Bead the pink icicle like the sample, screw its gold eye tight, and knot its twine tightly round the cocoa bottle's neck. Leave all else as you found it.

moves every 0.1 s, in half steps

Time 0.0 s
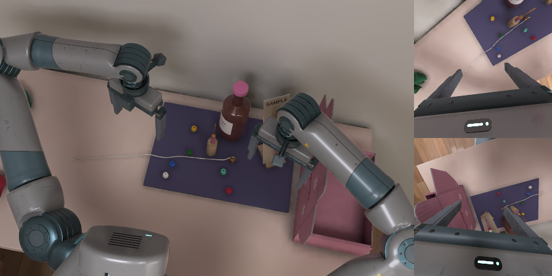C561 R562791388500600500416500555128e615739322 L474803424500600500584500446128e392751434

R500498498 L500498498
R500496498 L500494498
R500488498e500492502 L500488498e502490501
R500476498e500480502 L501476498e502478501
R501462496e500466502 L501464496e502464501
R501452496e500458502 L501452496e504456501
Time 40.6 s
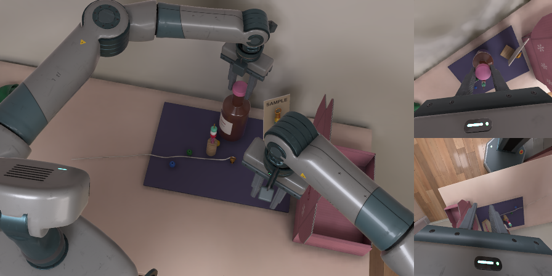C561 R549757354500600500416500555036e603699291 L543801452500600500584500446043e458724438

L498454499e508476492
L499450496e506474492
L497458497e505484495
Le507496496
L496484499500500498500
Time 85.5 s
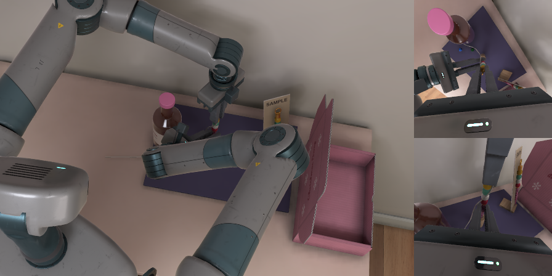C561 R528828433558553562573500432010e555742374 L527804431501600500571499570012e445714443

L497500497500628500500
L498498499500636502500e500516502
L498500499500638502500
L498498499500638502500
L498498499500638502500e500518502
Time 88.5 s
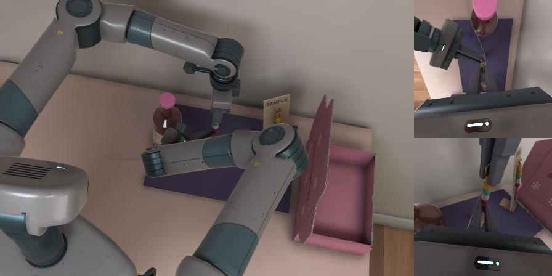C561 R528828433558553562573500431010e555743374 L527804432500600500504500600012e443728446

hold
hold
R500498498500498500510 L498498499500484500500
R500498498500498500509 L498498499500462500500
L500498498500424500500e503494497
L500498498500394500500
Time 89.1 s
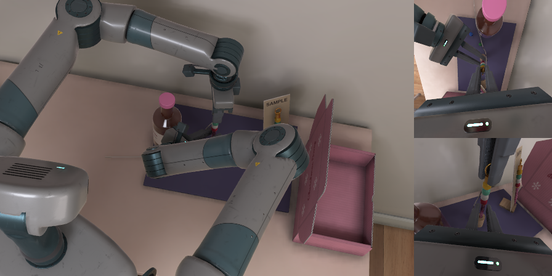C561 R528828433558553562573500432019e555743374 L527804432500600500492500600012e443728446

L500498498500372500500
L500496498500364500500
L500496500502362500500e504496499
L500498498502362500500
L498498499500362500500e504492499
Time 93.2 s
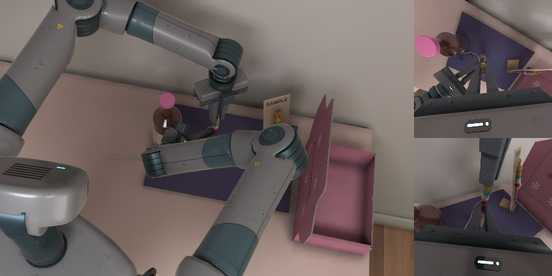C561 R528828433559553562573500431010e555743374 L527804431500600500591500542014e445717444

L498498499500636500500
R500498498500498500500 L498498499500636502500e500516502
L498498499500636502500
L498498499500636502500e500512500
L498498499500638500500
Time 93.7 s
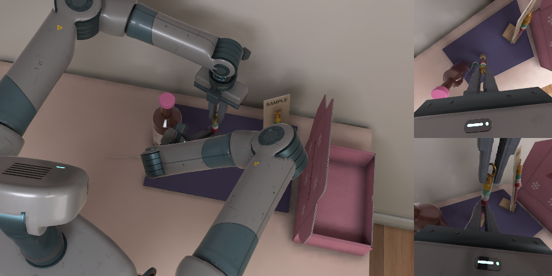C561 R528828433559553562573500431010e555743374 L527804432500600500580500440013e444720445

L498498499500638500500
L498496500500638502500e500518502
L496496501502636501500
L498498500502636501500e504508499
L498498500500638502500
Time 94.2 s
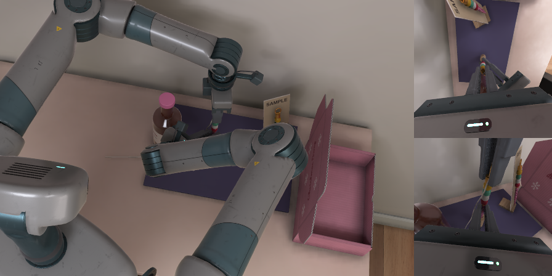C561 R528828433559554561573499431010e555742374 L527804432501600500496500400013e443722445

L498498500500638502500
L499496502500638502500e502510500
L499496502502638501500
L499496502502638501500
L499498502502638501500
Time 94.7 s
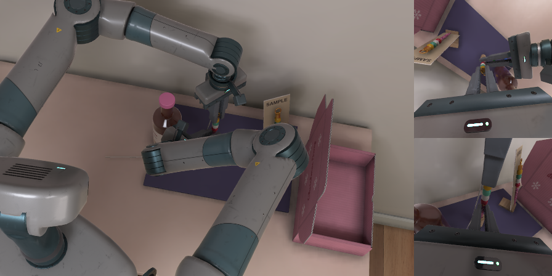C561 R528828433558554560572499431010e555742374 L527804432501600500415501448013e443724445

L500498502502638501500e506510499
L500498502502638501500
L500496502502638501500
L500498500502640500500e504506499
L500496500502640500500
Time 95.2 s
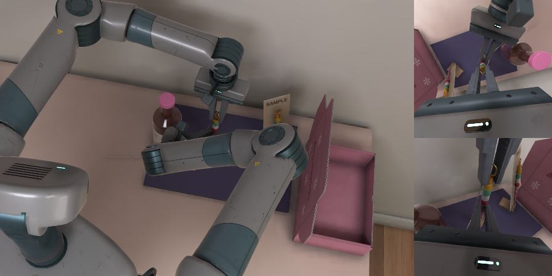C561 R528828433559554561572499431011e555743374 L527804431500600499409500541014e443726445

L500498500502632500500
L502496500502594500500
L502498500502554500500
hold
hold
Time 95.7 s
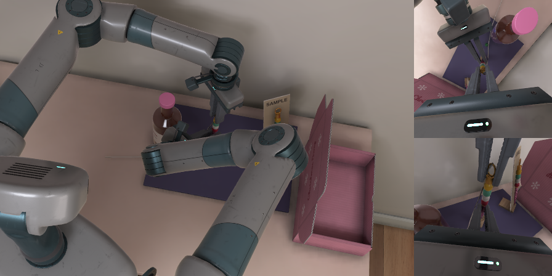C561 R529828433559553561572500430011e555743374 L527804432500600499447500585015e444727445

hold
hold
R497498495500494500515 L500498500502486500500
R494496493 L500498500502462500500
R488488486 L500498498502424500500e504498499
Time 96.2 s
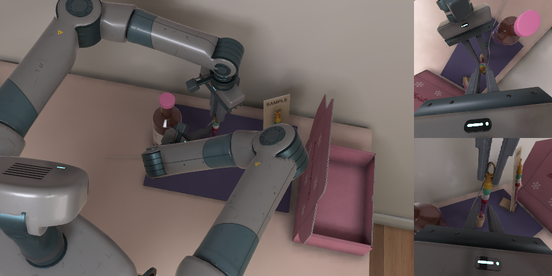C561 R528828433558553562573500432026e555743374 L527804432500600500438500579015e443727445

R482480478 L499500496500394500500
R471470466 L499508496500374498500e506500499
R462466458 L500520498500366498500e508508498
R463466462 L500530498500372500500e505508497
R471472468e487494507 L500534498500386500500
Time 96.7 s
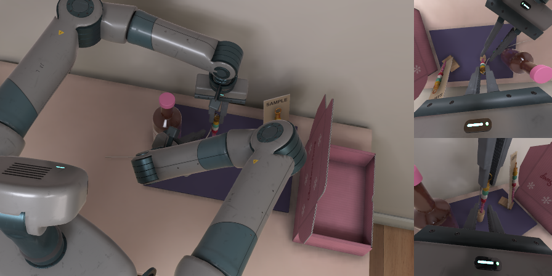C561 R522822426557553563574500433026e554741375 L527808432500600500400500501015e444727445

R482484480e493498504 L501534498500408498500
R493488489e495492503 L501526498500432498500e504518501
L499518496500460498500e502522500
L499508496500480500512
R500498498 L501500498
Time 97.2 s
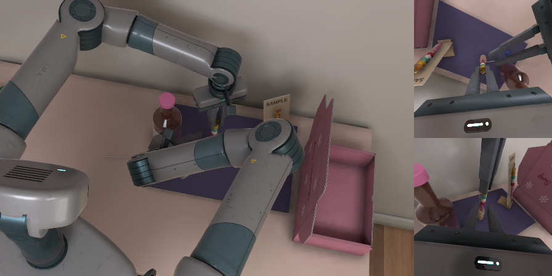C561 R520821424557553562574500432026e553740376 L527813432500600500407500462026e444729445

hold
hold
hold
hold
L500494498
L500480498
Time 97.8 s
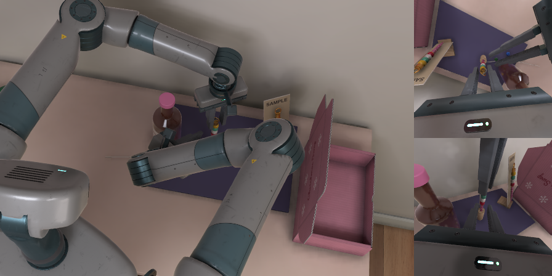C561 R520821424557553562574500432026e553740376 L527812432500600500407500462027e444730445

L500460498
L498438499
L497422497
L495408497500498500500
L485404500500492500486e486448502
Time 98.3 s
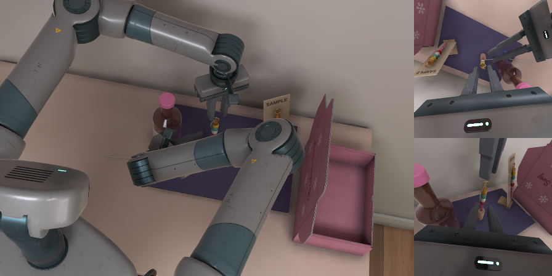C561 R520821424557553562574500432026e553740376 L527800432500600500407500462027e443723445

L454418508500470500500e455446511
L420438516500446500500
L391464524500426500500
R496498499500502502493 L379478527500418500500
R483502492498504509500 L373488526500414500500
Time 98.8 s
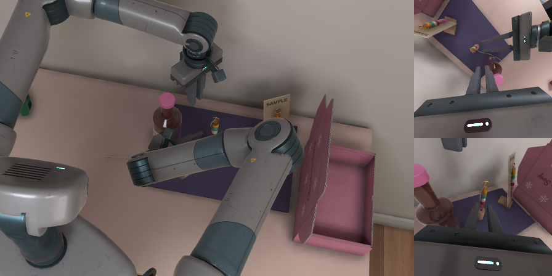C561 R520821424557553562573500432018e552740376 L508788436501600501433501426013e427714449

R464512480495508520500 L373492526498414500500e376486517
R435524463489514536500 L373492526498414500500
R407534452484522550500 L375492526498414500500
R386542449480530559500e491562496 L374492524499414502500
R373548454475536564500 L375492526499414502500
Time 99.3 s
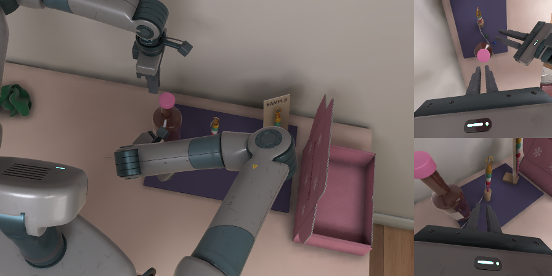C561 R503827417546575548561514422019e552748375 L482787443501600500489500401013e399712452

R363550471471540565500 L373494526499414502500
R359550489467542566500 L373492526500414500500
R359548513466544562500 L375492526500414500500e376502474
R364544533465544556500 L375492526500412500500
R371542545465544550500 L375492526499412502500
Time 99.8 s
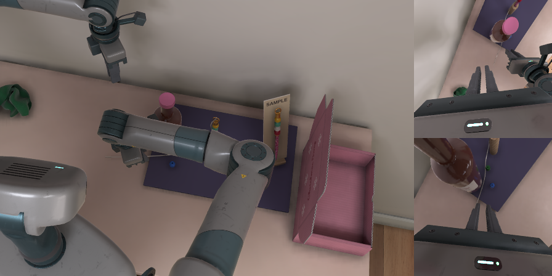C561 R474838418517597517526512404019e543765376 L455785449501600501551500414013e372712448

R384540546466540544500 L375492526499414502500
R414538536475528531500 L378492525499416502500
R448534524485518520500 L386492523500422500500
R478522510 L409496517500438500500
L437498510500456500500
